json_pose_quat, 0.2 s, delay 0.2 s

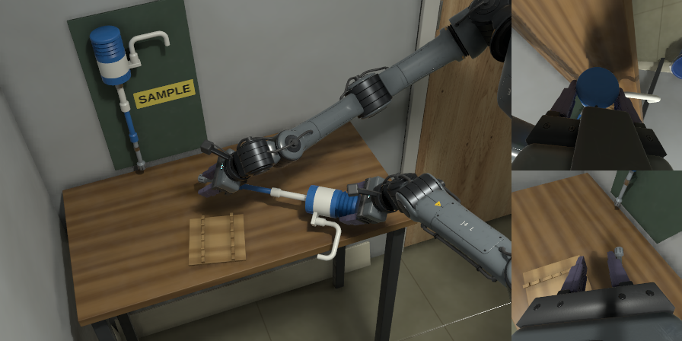R 770 -269 895, 50 -51 -70, -45 -84 30, 40. L 458 -100 863, 32 -64 -70, 56 72 -41, 68. Base. Camera 902 807 1947, -17 -70 -69, -95 30 -7
{"right": {"position": [0.770, -0.269, 0.895], "rotation": [0.224, 0.905, -0.171, 0.320], "gripper": 0.040}, "left": {"position": [0.458, -0.100, 0.863], "rotation": [0.254, 0.227, 0.893, -0.294], "gripper": 0.068}, "base": [0.000, 0.000, 0.000]}

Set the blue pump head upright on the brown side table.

{"right": {"position": [0.757, -0.324, 0.850], "rotation": [0.138, 0.924, 0.042, 0.354]}, "left": {"position": [0.426, -0.177, 0.870], "rotation": [0.288, 0.292, 0.884, -0.225], "gripper": 0.058}, "base": [0.000, 0.000, -0.001]}
